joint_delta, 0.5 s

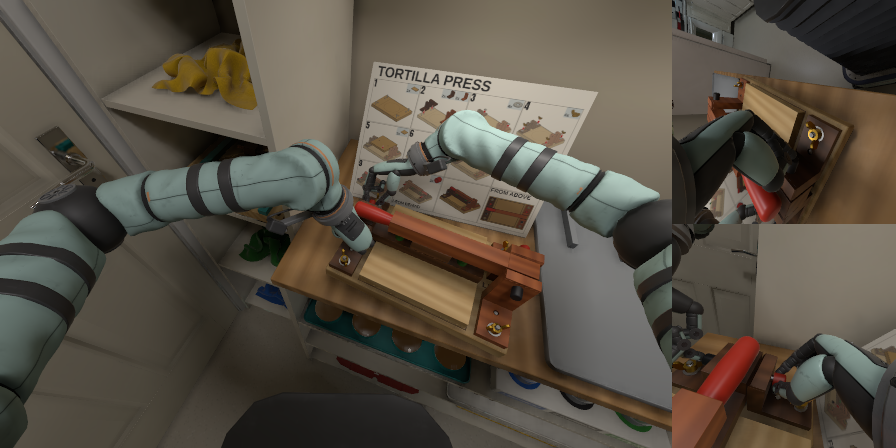R joints 71 49 -61 80 135 -67 7, 523 -70 84, -43 31 -85, 59 81 0, 1, tips 8 30 103, 14 49 105, 6 38 53. L joints 75 36 -62 111 98 -82 -26, 427 -26 87, 50 -2 -87, 54 79 29, 0, tips 17 -37 68, 15 -39 104, 5 -37 62. Torso joints 237. Base. Camera 142 2 505, 61 1 -79, 1 -100 0

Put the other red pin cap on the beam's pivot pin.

R513459508437567394435499t514535478i509464475m500500500 L501496502489497501492500t500500500i498495501m500500500 B500500500
